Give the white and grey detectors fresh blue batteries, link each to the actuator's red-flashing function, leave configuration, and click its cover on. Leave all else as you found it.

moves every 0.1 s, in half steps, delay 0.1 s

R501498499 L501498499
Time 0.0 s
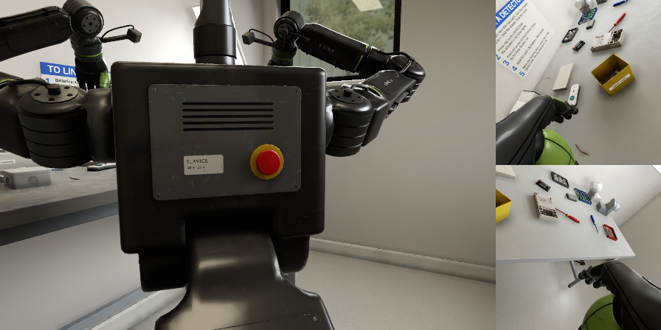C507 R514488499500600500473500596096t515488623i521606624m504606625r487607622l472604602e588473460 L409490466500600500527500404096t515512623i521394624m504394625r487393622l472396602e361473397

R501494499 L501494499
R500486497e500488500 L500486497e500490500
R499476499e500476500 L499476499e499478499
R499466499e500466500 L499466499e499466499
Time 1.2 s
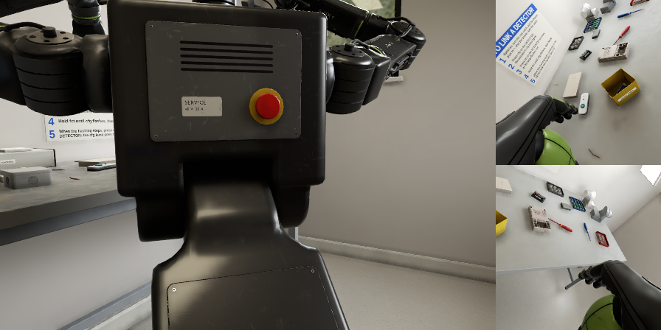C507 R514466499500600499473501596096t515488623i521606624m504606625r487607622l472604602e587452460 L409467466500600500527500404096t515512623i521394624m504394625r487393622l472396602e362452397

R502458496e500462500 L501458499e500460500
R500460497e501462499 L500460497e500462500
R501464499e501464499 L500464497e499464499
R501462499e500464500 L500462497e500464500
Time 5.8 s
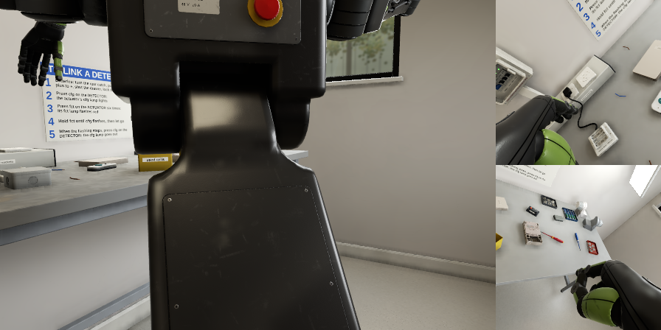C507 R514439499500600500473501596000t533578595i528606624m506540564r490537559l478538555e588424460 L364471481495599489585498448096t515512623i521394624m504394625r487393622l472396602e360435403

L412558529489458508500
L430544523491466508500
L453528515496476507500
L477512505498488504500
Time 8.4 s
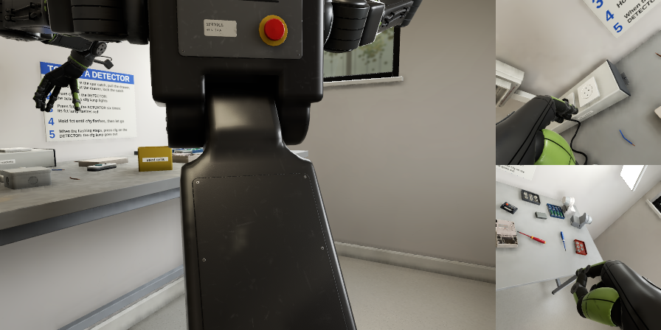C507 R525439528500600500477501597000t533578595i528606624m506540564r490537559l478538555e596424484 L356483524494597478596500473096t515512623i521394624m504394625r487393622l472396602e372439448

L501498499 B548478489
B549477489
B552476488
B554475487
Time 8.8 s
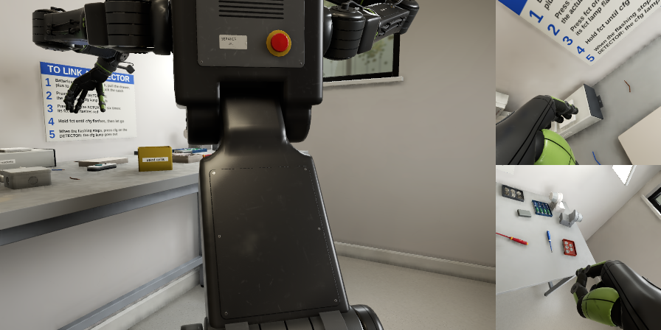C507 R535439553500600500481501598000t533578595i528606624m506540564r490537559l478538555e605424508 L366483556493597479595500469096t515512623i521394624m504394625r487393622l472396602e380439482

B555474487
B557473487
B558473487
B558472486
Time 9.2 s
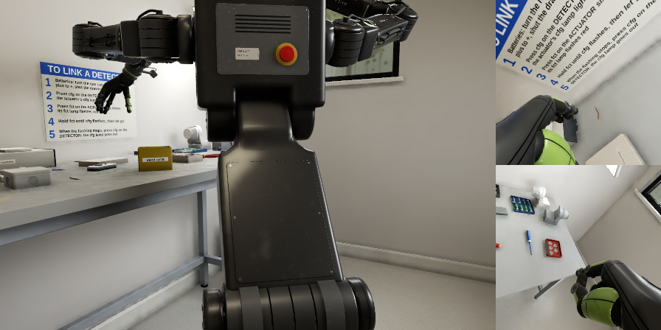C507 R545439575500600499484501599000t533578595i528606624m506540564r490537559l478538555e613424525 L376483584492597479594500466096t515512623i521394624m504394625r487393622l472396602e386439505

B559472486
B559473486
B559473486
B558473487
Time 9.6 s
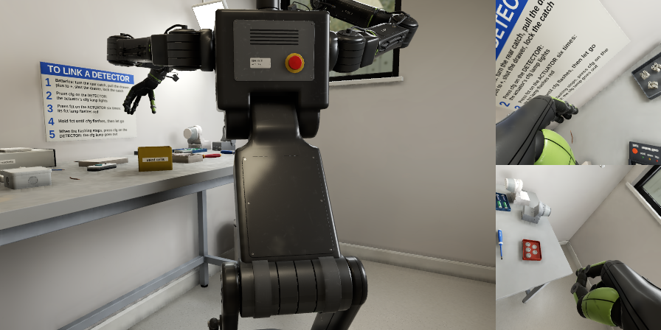C507 R559439601500600499489501599000t533578595i528606624m506540564r490537559l478538555e624424548 L390483617491597479592500462096t515512623i521394624m504394625r487393622l472396602e397439538

B558473487
B557473487
B555474487
B554475487
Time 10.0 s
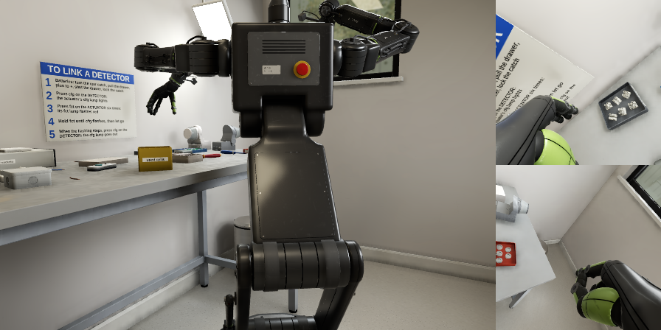C507 R572439626500600499493501600000t533578595i528606624m506540564r490537559l478538555e636424570 L405483649490597480591500458096t515512623i521394624m504394625r487393622l472396602e408439569

B552476488
B549477489
B547477489
B545479489
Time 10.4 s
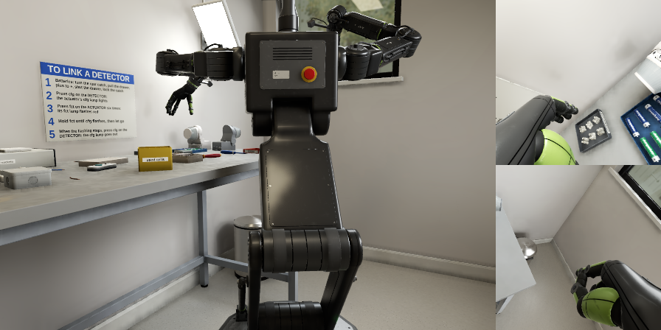C507 R587439649500600499497501600000t533578595i528606624m506540564r490537559l478538555e650424594 L421483679490597480589500454096t515512623i521394624m504394625r487393622l472396602e423439603

B542481490
B539482491
B535483492
B532485493
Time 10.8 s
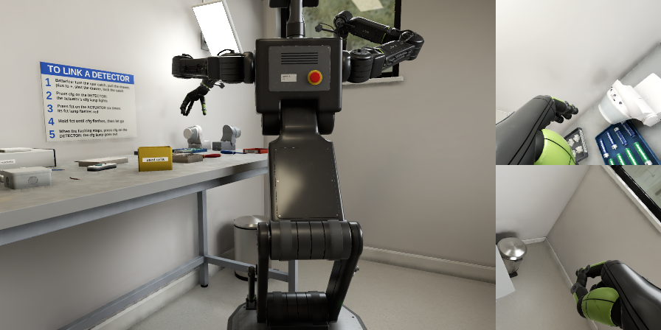C507 R597439664500600499499501600000t533578595i528606624m506540564r490537559l478538555e657424605 L432483698489597480588500452096t515512623i521394624m504394625r487393622l472396602e430439620

B528487494
B525489494
B521491495
B516493496
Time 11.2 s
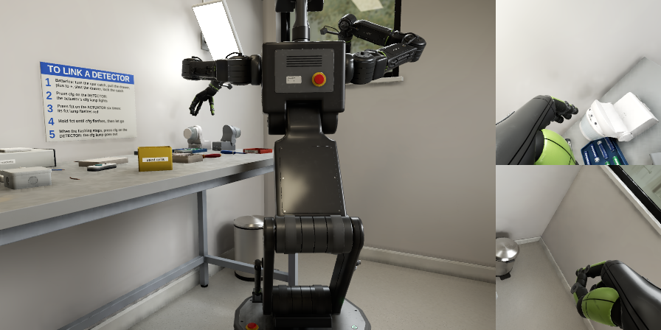C507 R606439676500600499502501600000t533578595i528606624m506540564r490537559l478538555e665424617 L441483713488597481587500450096t515512623i521394624m504394625r487393622l472396602e438439637

B512494497
B508496498
B504498499
hold
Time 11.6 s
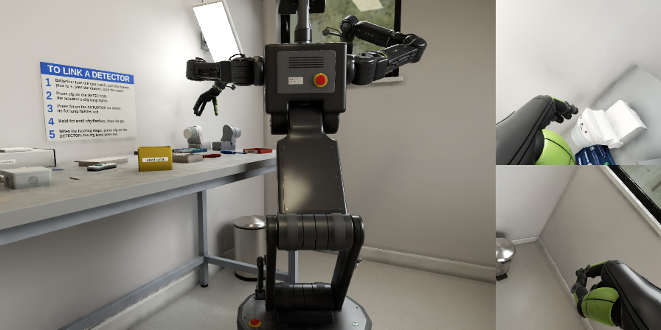C507 R608439679500600499502501600000t533578595i528606624m506540564r490537559l478538555e667424620 L444483718488597481586500450096t515512623i521394624m504394625r487393622l472396602e441439642

hold
hold
hold
hold
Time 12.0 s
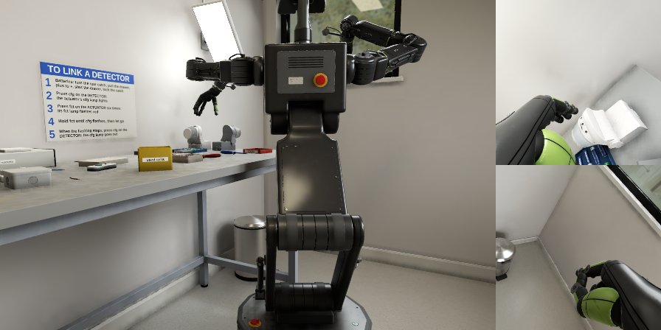C507 R608439679500600500502500600000t533578595i528606624m506540564r490537559l478538555e667424620 L443483717489597481586500450096t515512623i521394624m504394625r487393622l472396602e441439642

hold
hold
hold
L486498500500498500500
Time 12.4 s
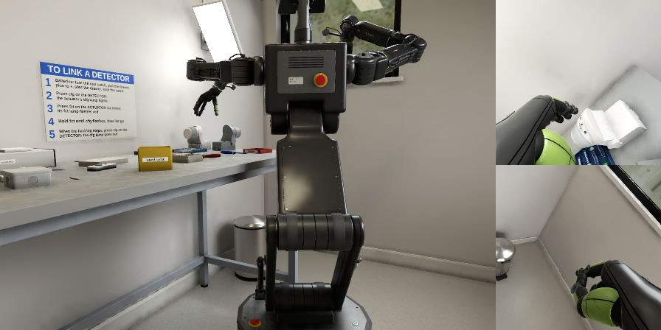C507 R608439679500600499502501600000t533578595i528606624m506540564r490537559l478538555e667424620 L443483718488597481586500450096t515512623i521394624m504394625r487393622l472396602e441439642

L472498502
L469500502500498500500
L473498501500496500500
L486498500
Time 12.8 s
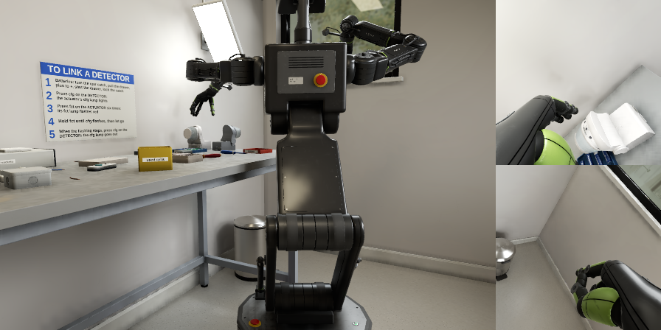C507 R608439679500600499502501600000t533578595i528606624m506540564r490537559l478538555e667424620 L438484719489597480587500451096t515512623i521394624m504394625r487393622l472396602e441439642

hold
hold
hold
L500496497
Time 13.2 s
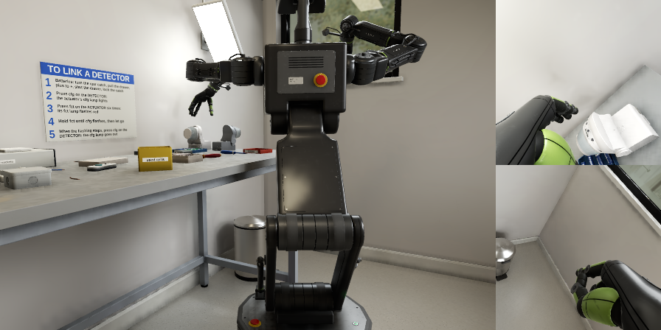C507 R608439679500600499502501600000t533578595i528606624m506540564r490537559l478538555e667424620 L437484719489597480588500452096t515512623i521394624m504394625r487393622l472396602e441439642

hold
L499496496
hold
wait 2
L502510523500502500500
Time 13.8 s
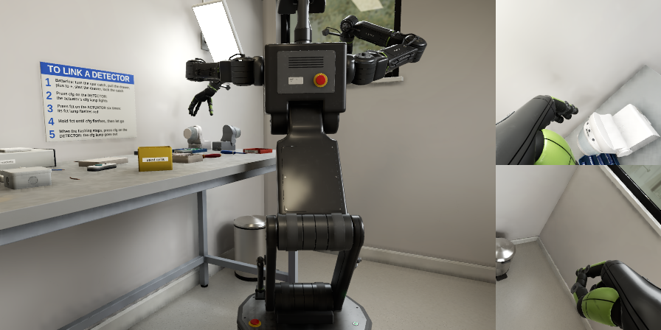C507 R608439679500600499502501600000t533578595i528606624m506540564r490537559l478538555e667424620 L436483719489597480588500452096t515512623i521394624m504394625r487393622l472396602e440439642

L503524550500506500500
L503538569501508501500
L501550576503508500500
L499568554
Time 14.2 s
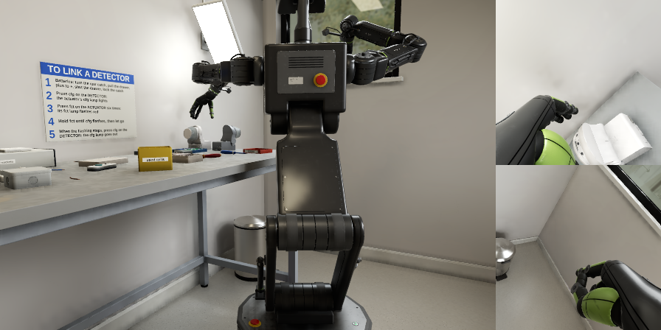C507 R608439679500600499502501600000t533578595i528606624m506540564r490537559l478538555e667424620 L437489728489597480586500449096t515512623i521394624m504394625r487393622l472396602e449442649

L494582523501504501500
L492582500
L492576489e497534497
L492566486e496526496
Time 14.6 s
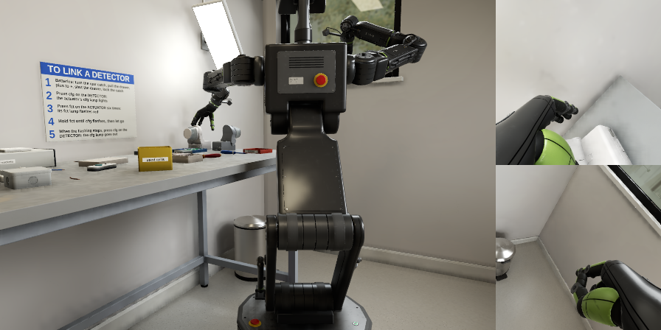C507 R608439679500600499502501600000t533578595i528606624m506540564r490537559l478538555e667424620 L436508736488597481584500446096t515512623i521394624m504394625r487393622l472396602e456453654

L495556486
L496550487
L495542489
L497524491
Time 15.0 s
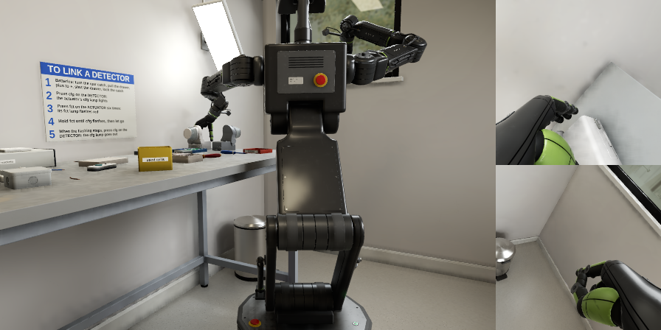C507 R608439679500600499502501600000t533578595i528606624m506540564r490537559l478538555e667424620 L435520733488597481584500446096t515512623i521394624m504394625r487393622l472396602e455457653

R500498497
hold
L500496497t500496501i500504501m500505500r500505500l500503502
hold
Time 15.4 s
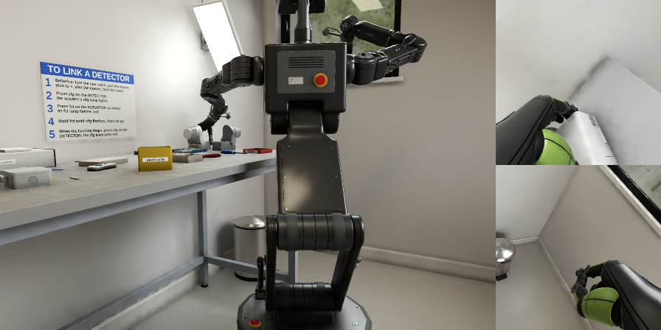C507 R608439679500600499502501600000t533578595i528606624m506540564r490537559l478538555e667424620 L434523733488597481584500446096t515512623i521394624m504394625r487393622l472396602e455459652

Lt500496501i500507501m500505500r500505500l500503502
Lt500493500i500506500m500505500r500505500l500504502
Lt500494500i500505500m500505500r500505500
Lt500495500i500504500m500505500r500505500l500503501
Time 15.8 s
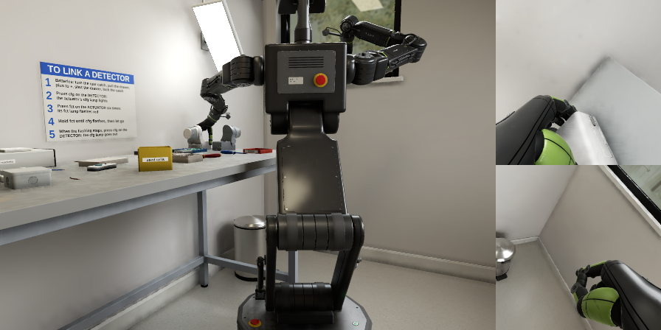C507 R608439679500600499502501600000t533578595i528606624m506540564r490537559l478538555e667424620 L434523733488597481584500446087t515504624i521403625m504401625r488401622l472401605e455459652

Lt500495500i500505500m500505500r500505500l500498499
Lt500494500i500505500m500505500r500505500l500497498
Li500499500m500505500r500505500l500496498
Lt500494500i500503500m500501500r500506500l500497498
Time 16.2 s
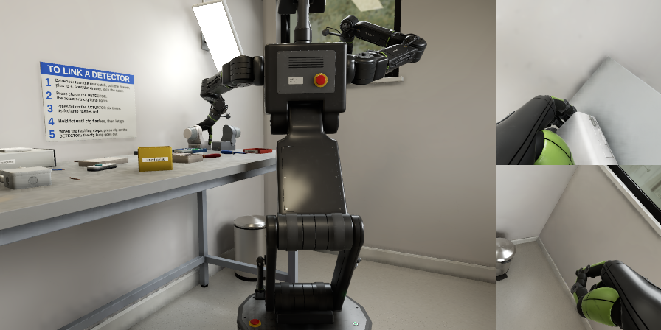C507 R608439679500600499502501600000t533578595i528606624m506540564r490537559l478538555e667424620 L434523733488597481584500446079t515500624i521407625m504407625r488407621l472398604e455459652

Lt501476500i500512501m500505500r500503500l500498499
Lt502460496i499521500m500510499r500505500
Lt502453493i499524499m500513499r500506500l500501501
Lt502454492i499525499m500514499
L500498497r501507500
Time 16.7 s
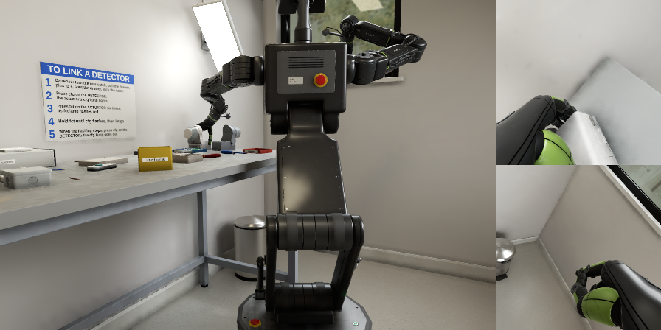C507 R608439679500600499502501600000t533578595i528606624m506540564r490537559l478538555e667424620 L434523733488597481584500446075t516497625i520408625m504407625r487407621l472397603e455459652

Ll500502501
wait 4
L500500497
Lt500455492i500526499l500499500
hold
hold
Lm501514499l500503501
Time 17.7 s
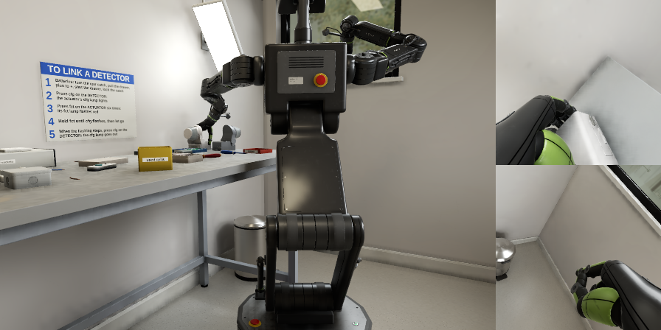C507 R608439679500600499502501600000t533578595i528606624m506540564r490537559l478538555e667424620 L434523733488598481584499446075t516497625i521407625m504407625r487407621l472399604e455459652

R496500498499498501500
R489504500497496506500 Ll500503502
R482510501493494510500 Ll499503501
R475514499490492513500
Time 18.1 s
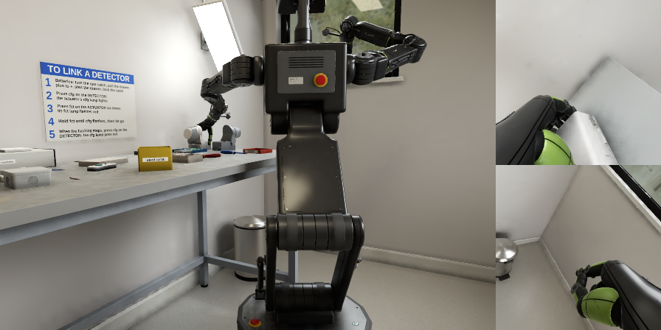C507 R607440679498600498501502600000t533578595i528606624m506540564r490537559l478538555e667424621 L434523733488597481584500446075t516497625i521408625m504407625r488407621l473403606e455459652

R466516499488490517500 Lr500508501l498498499
R459518501485488522500e496506510 Ll499507503
R450520500482486528500e496506510
R445518500482486534500e495518515 L500500497r501507500
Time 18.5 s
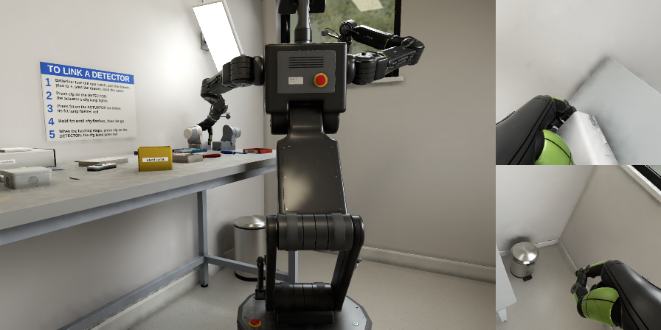C507 R598444680484598486491512599000t533578595i528606624m506540564r490537559l478538555e666426624 L434523733488597481584500446075t516497625i521408625m504407625r487407622l473406607e455459652

R439516500479488539500e494524520 Lt500454491l498502501
R436512503476490545500e491520520
R432504507475490549500e491520520 Lm501515499l497499500
R433498511473494553500e490528524
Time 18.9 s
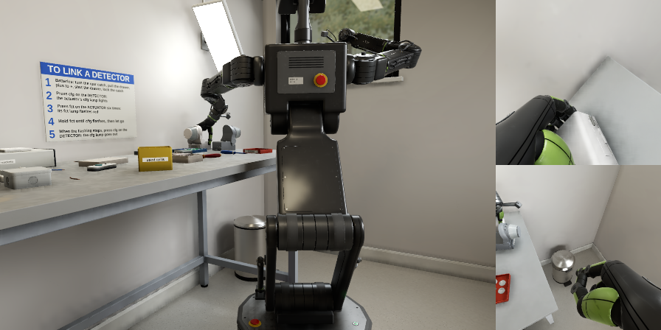C507 R585447680461587471478522595000t533578595i528606624m506540564r490537559l478538555e665430627 L434523733488597481584500446075t515497625i520407625m504407625r487407622l474408608e455459652

R436490520470500559500e490532524 Ll497498499
R441484531469506563500e488536525
R450478546469514566500e488538522
R460476563466522569500e488538520
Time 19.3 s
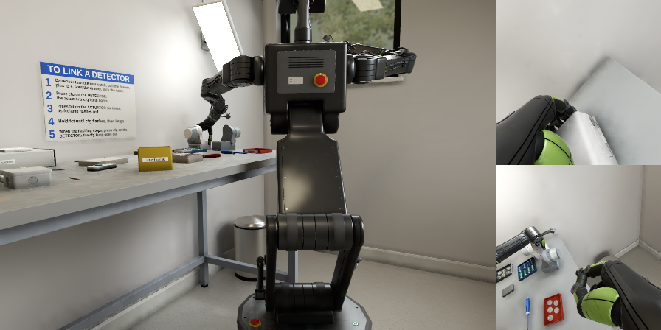C507 R568443686425548454465530589000t533578595i528606624m506540564r490537559l478538555e662438633 L434523733488597481584500446075t515497625i520408625m504407625r487407622l474409608e455459652

R476484582463530569500e485544522
R489498596462538564500e487550518
R496520600462544556500e487554518
R499544592464546546500e486558514
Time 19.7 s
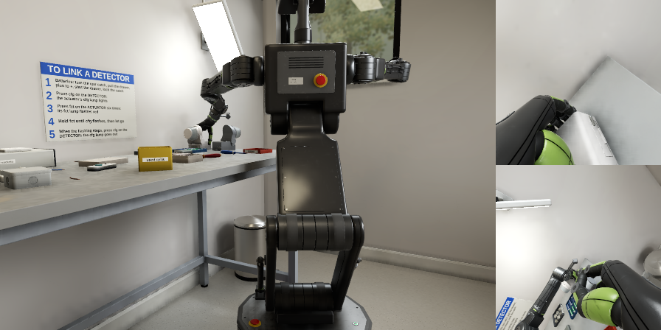C507 R563440706405494470470538588000t533578595i528606624m506540564r490537559l478538555e659449637 L434523733488597481584500446075t515497625i520408625m504407625r487407622l474409608e455459652

R497564575467546537500e486556511
R496582559468544530500e486554508 Li501526499r501508500l496497499
R496590545467544526500
R502590537466546525500
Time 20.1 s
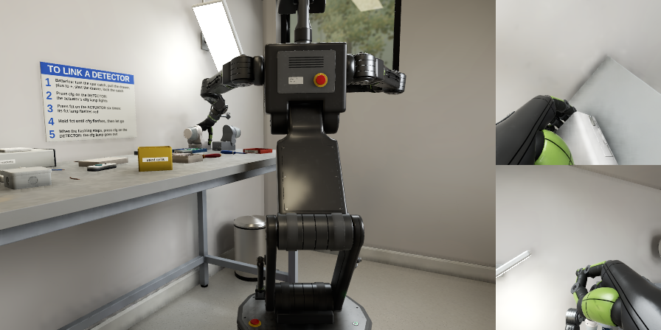C507 R563454724407464508487554583000t533578595i528606624m506540564r490537559l478538555e656460639 L434523733488597481584500446075t515497625i521408625m504407625r487407622l474408608e455459652

R516582537460548530500
R540550548450554546500
R564504558441554565500e487512507 Ll495496499
R574466557440548577500e491494508
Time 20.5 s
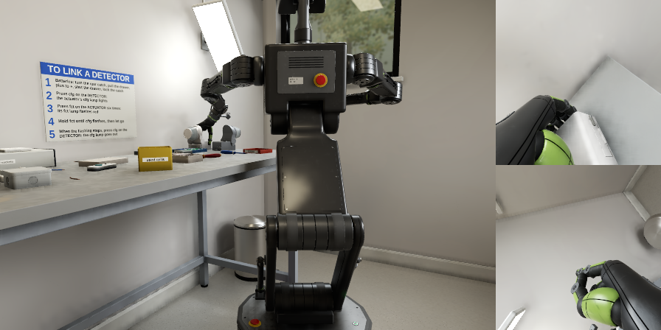C507 R568468734427453549497574567000t533578595i528606624m506540564r490537559l478538555e654467639 L434523733488597481584500446075t515497625i521408625m504407625r488407622l474408608e455459652

R570452547445540578500e494478511
R563450534447534578500e496476510
R552456522449530577500e496474510
R538466511449526577500e496472510 Lt502454492l495498499
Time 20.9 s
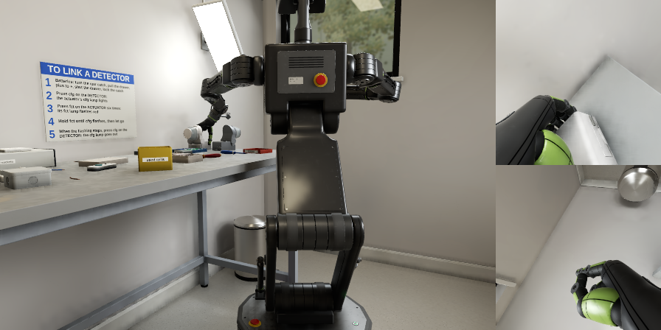C507 R587458747484457589459585533000t533578595i528606624m506540564r490537559l478538555e653463641 L434523733488597481584500446075t515497625i521408625m504407625r488407621l474407608e455459652

R528476501449522574500
R523482492449522571500
R523496486446522568500
R526512484442522564500
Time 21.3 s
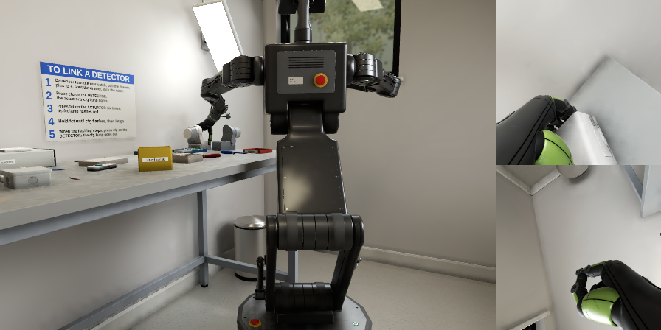C507 R594455747513489599425564517000t533578595i528606624m506540564r490537559l478538555e653459642 L434523733488597481584500446075t515497625i521408625m504407625r488407621l474408608e455459652

R530524482441522560500 Lt503454491l494497499
R532536478441524557500e503494497
R533542474439526555500e504498496
R533542471441524551500e503504497
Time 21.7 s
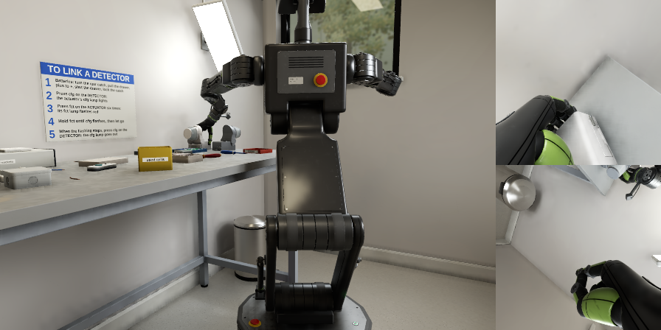C507 R600463743523541588405528512000t533578595i528606624m506540564r490537559l478538555e653457642 L434523733488597481584500446075t515497625i521408625m504407625r488407621l473407607e455459652

R528536468444522548500e503504497
R519526468447520546500
R515518466452516543500
R509512466457514539500
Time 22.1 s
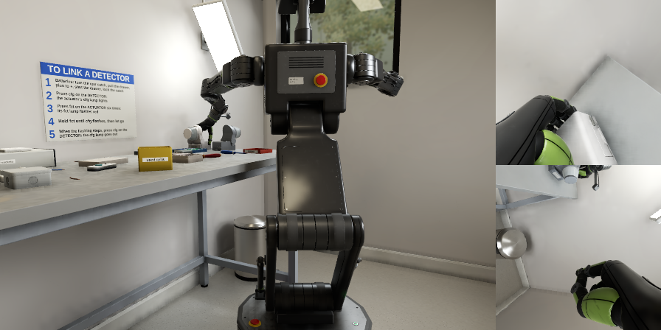C507 R606473736512581558403498523000t533578595i528606624m506540564r490537559l478538555e654457641 L434523733488597481584500446075t515497625i521408625m504407625r488407621l473407607e455459652

R509506469461512535500
R506500472465508530500
R505494473471506528500
R503492477475506524500e501498499
